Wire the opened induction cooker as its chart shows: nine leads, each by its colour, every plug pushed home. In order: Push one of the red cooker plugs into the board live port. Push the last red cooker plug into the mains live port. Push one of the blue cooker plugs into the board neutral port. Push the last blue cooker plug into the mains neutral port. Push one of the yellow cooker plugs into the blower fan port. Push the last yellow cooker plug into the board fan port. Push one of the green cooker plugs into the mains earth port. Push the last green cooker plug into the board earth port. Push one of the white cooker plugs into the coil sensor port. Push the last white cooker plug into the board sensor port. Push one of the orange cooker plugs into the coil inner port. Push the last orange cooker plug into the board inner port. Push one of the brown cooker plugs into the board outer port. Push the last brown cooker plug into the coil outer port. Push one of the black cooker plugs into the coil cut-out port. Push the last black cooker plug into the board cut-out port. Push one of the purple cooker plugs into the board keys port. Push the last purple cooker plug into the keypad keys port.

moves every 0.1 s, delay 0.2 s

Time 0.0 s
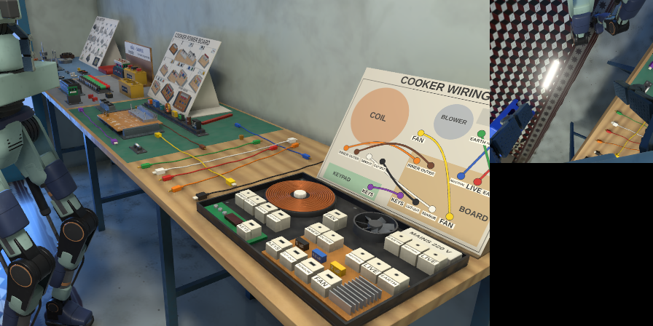C522 R365548498499600500523500597138e326429560

hold
B500499501
B502497503
B504494506
B505491509
B507489512
B509486515
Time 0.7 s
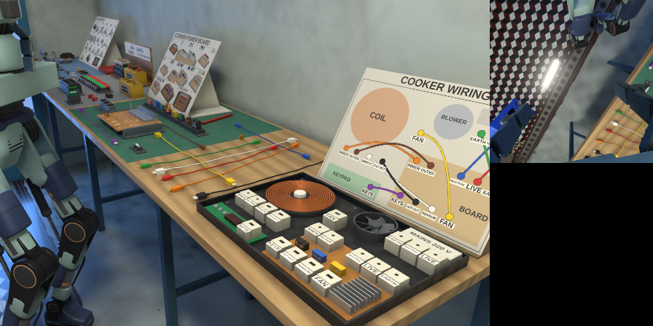C522 R366548497499600500522500598138e327429558

B510483518
B512480521
B514478523
B515476525
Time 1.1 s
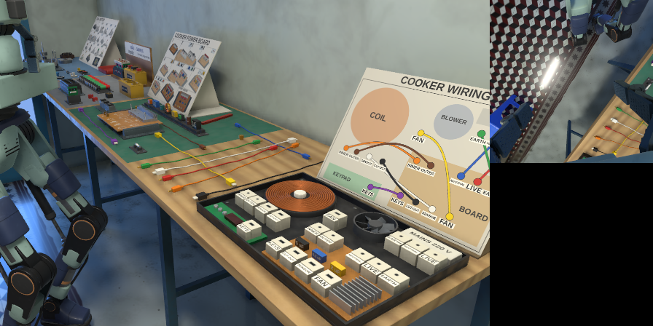C522 R372548492499600500517500598138e330429551

B516474528
B517472530
B519469533
B520468534
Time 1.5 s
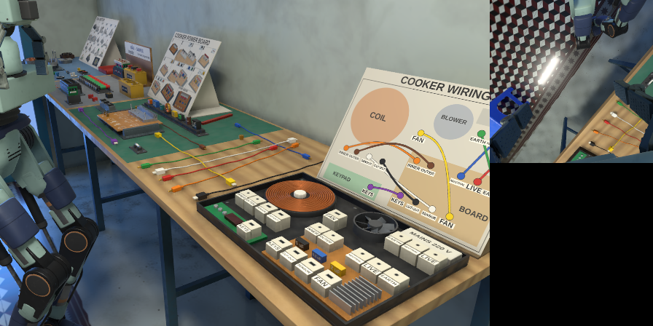C522 R382548485499600500509500600138e336429540

B521466536
B522465537
B523464539
B524463540
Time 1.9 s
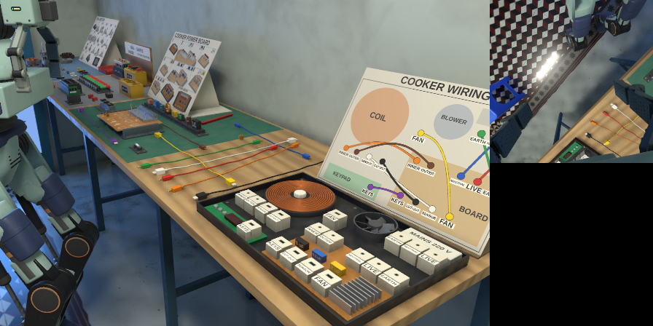C522 R396548477499600500499500600138e345429526

B525462541
B525461541
B525461541
B524462541
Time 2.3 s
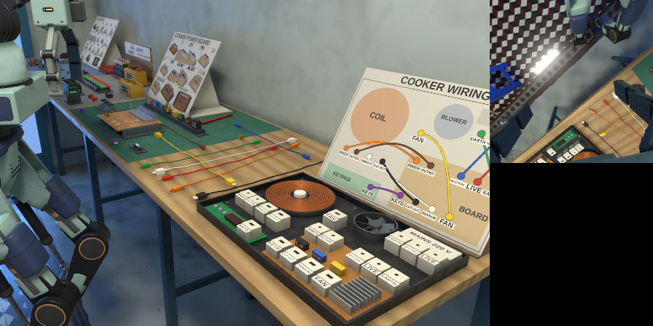C522 R414548469499600500487500599138e357429511

B524462541
B524462541
B524462541
B524462540
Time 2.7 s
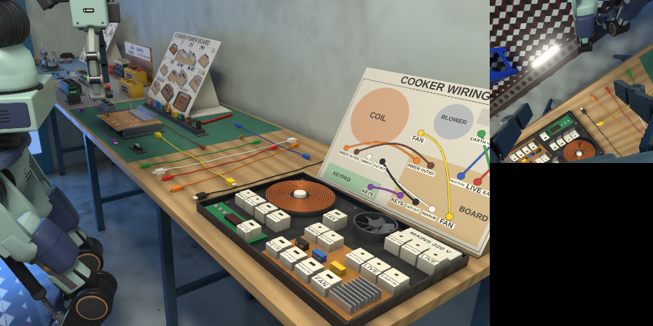C522 R432548463499600500474500597138e371429498

B524463539
B523465537
B521466536
B520467535
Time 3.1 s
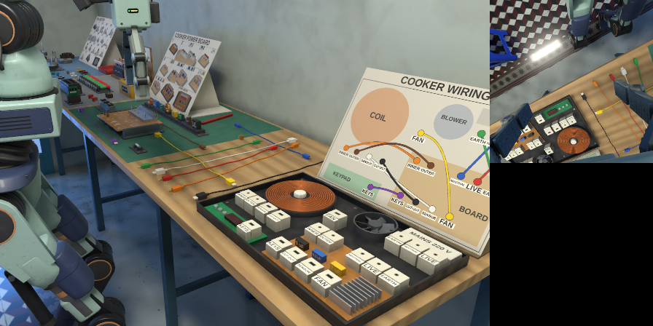C522 R451548460499600500463500593138e386429488

B519469533
B519471531
B517473529
B515475527
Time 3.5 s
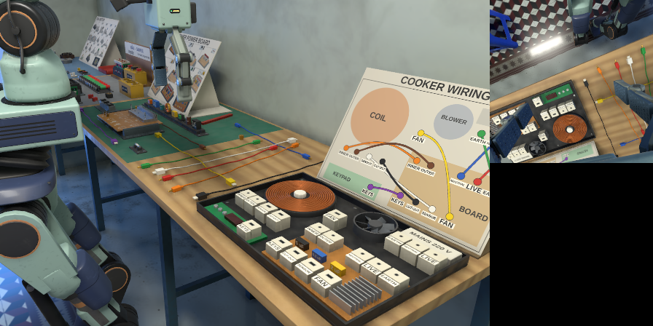C522 R467548459499600500454500589138e399429480

B514477524
B513479522
B511482519
B509485516
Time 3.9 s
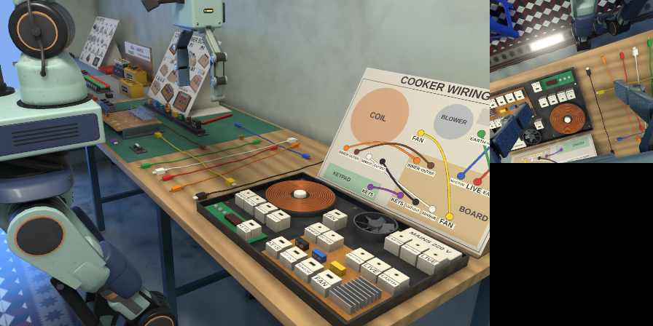C522 R479548460499600500447500585138e409429475

B508487513
B506490511
B504493508
B502496504
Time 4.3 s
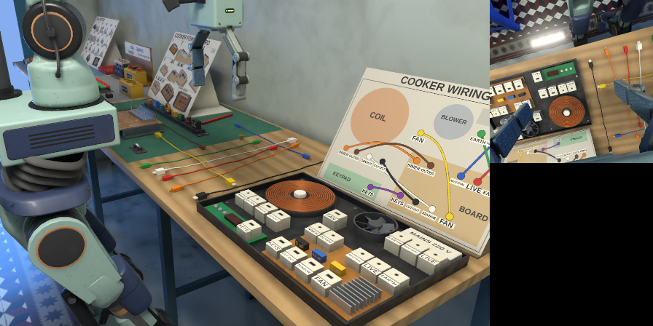C522 R487548460499600500443500582138e415429473

hold
hold
hold
R500501500
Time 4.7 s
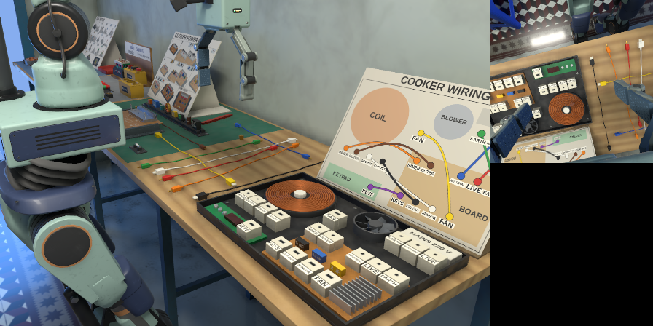C522 R488548460499600500442500581138e416429473

R500506500e500506500
R500513500e500514500
R500520500e500520500
R500525500e502522501
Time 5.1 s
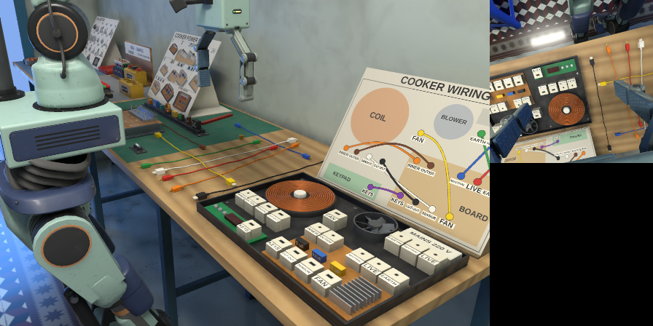C522 R488550461499600500442500581138e416432473

R500526500e503522501
R500524500e502521500
R500521500e500521500
R500521500e499521500
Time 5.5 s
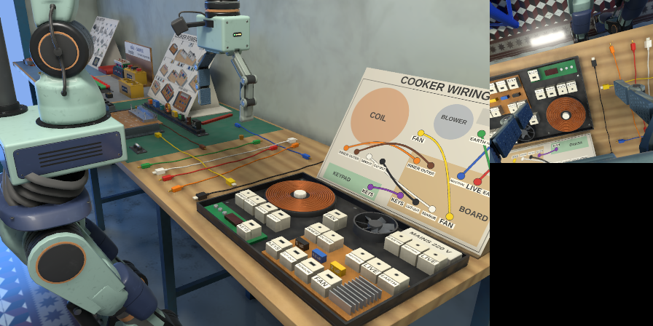C522 R489560460499600500442500581138e418441473

R500520500e499521500
R500518500e498521500
R500512500e495519499
Re496511499
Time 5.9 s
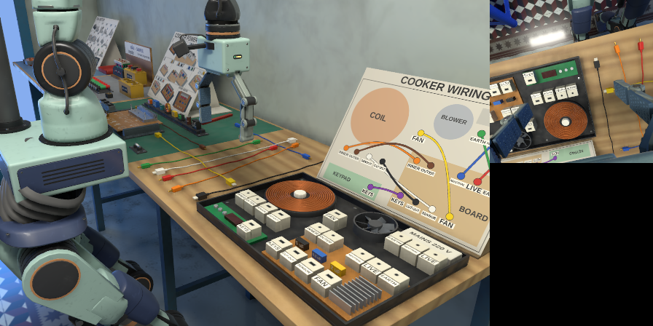C522 R488570461499600500442500581138e417450473

R500501500
hold
hold
hold
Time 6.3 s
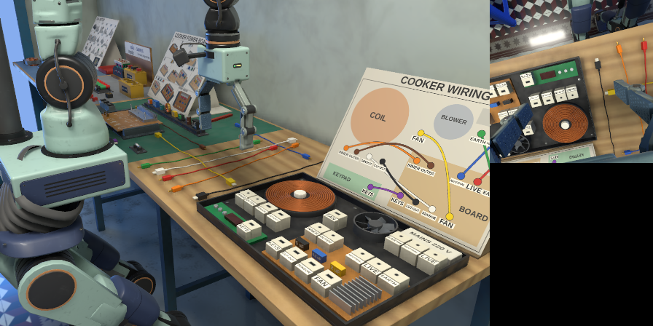C522 R488571461500600500442500581138e416453473

R495501509498499503460
R490501519496498506460
R485501528494497509460
R482502534493497511460
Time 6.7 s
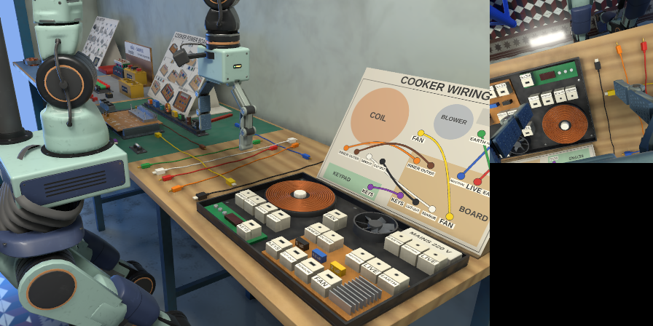C522 R487572463496600498441500581135e416453473

R479503540491497513460
R476503544490496514460
R475505544489495514460
R475507541489496514460
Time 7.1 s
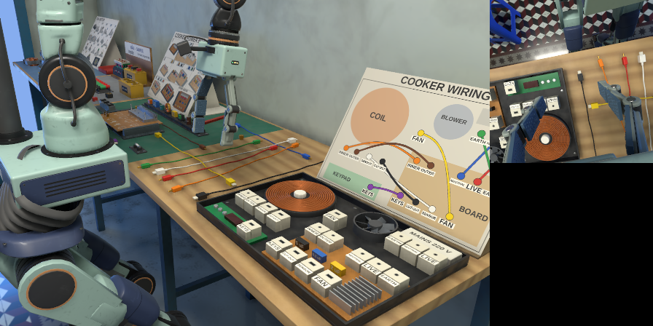C522 R479572478480597485437500578082e422454478

R476509537489496514465
R476511532489496514500e530514535
R477512527489496514500
R478514524488496513500
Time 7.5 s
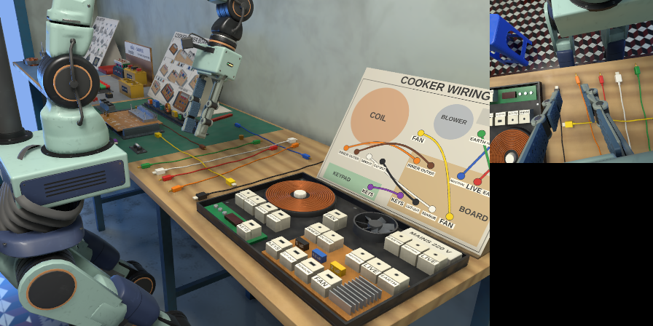C522 R468575495464587466432501573025e435458491

R479519521488496512500
R480524518490496511500
R484528512493497508500
R489528506496498505500
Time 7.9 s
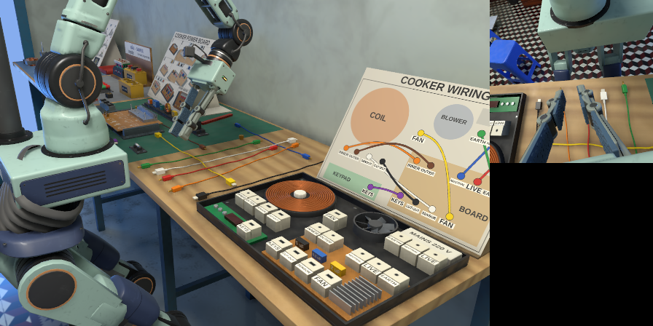C522 R458583505452571448427501569025e447469508

R494522501498500502500
R497515499
R499508499
hold
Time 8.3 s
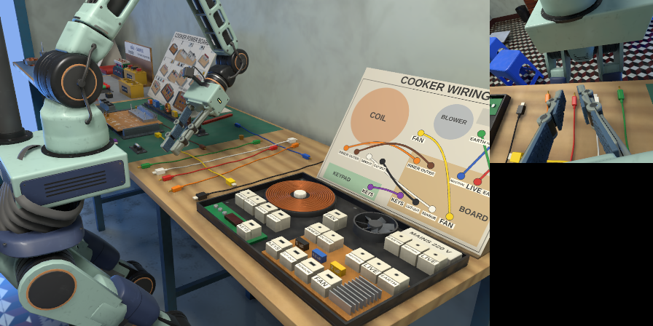C522 R454593507448563442426501567025e453476516

hold
hold
R500501498500503500500
R500503497500506500500
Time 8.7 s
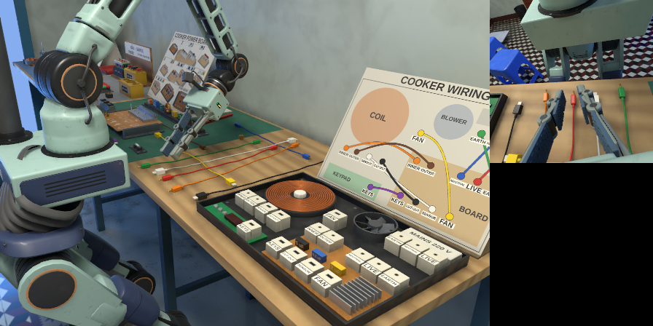C522 R454594507448564443426500567025e453476516

R499506495500507500500
R499509494500508500500
R499513494500509500500
R499517495501509500500
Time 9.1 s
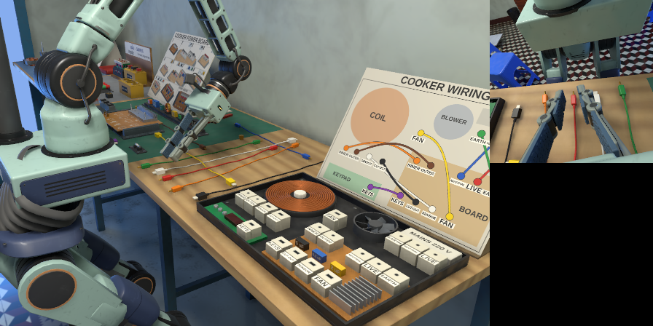C522 R453596505444564447432501573025e456477514

R499519497500506500500
R500518498500503500500
R500513499
R500508499
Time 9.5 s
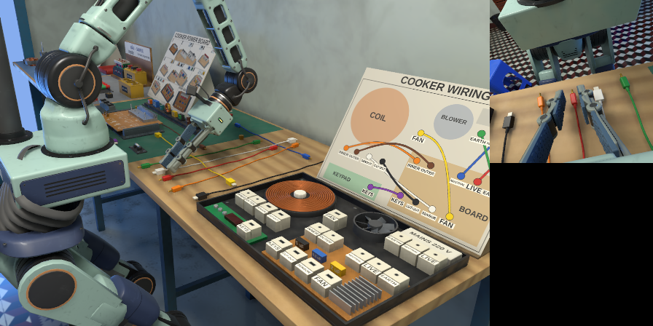C522 R453604504438564454440500580025e461482515

R500504500500501500500
hold
hold
hold
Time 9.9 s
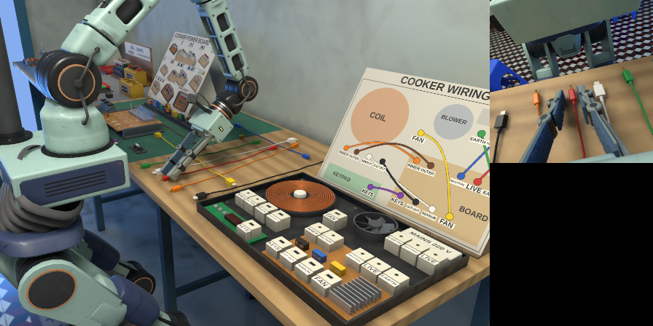C522 R453607503437563455441500581025e463483516

R500500500500500499475
hold
hold
hold
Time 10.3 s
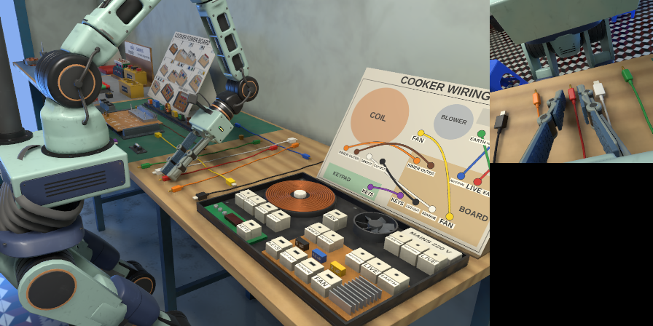C522 R453607503438564455442501581017e462483515

hold
hold
R499495500501500500500
R497485501501500499500
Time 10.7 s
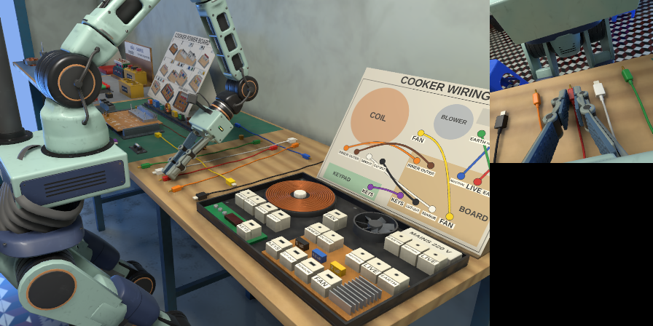C522 R453607503438564455441501581011e462483516

R498474503502501497500
R503465506503502495500
R510459509505503492500
R516455511506503490500
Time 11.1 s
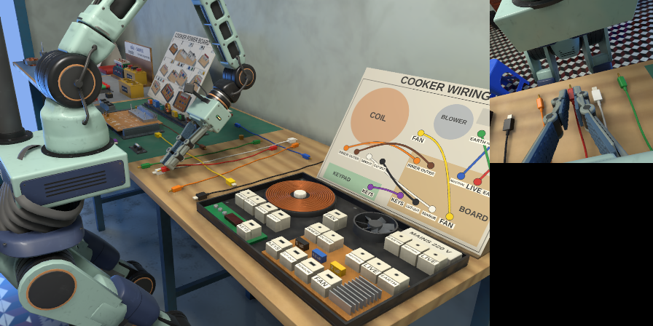C522 R453596505441569458443501582011e454474510

R520453513506503489500
R523453514506504488500
R526454515507503487500
R528456516508501486500
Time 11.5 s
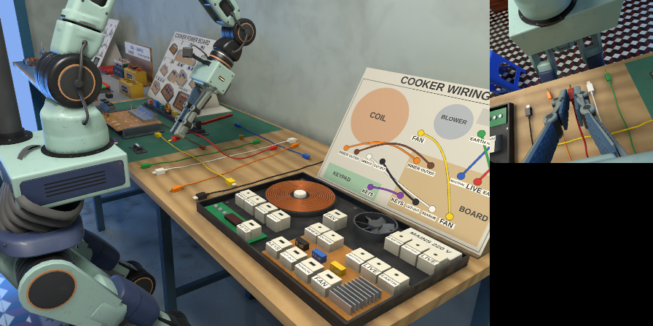C522 R461576510452582468447502585011e439461497

R531459517507499486500
R534461518508498486500
R536463520509496486500
R537466521509494486500
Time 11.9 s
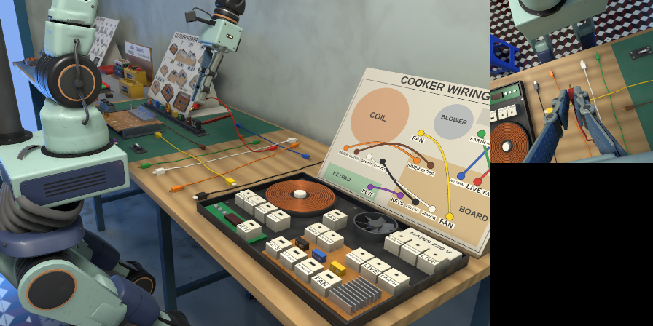C522 R475558518471593479447503585011e428456489

R538469522509492486500
R539472523510491486500
R539475521510491486500
R538476519511490487500
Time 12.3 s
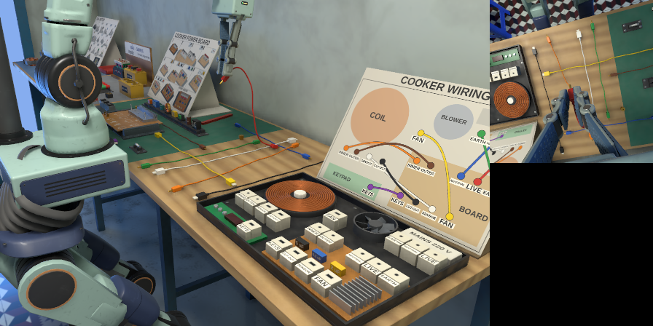C522 R491544528492599491439502579011e425455486

R537477511511489489500
R537476498512489490500
R532478481512491492500
R523482464509493495500
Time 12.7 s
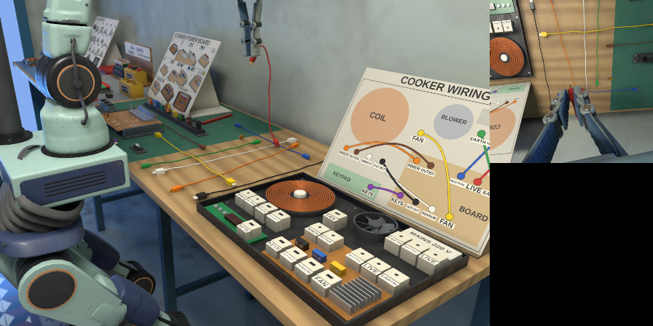C522 R507534532508599508427501569011e425455484

R514487452506495498500
R507491448503497500500
R501495446501499502500
R497498445499500503500
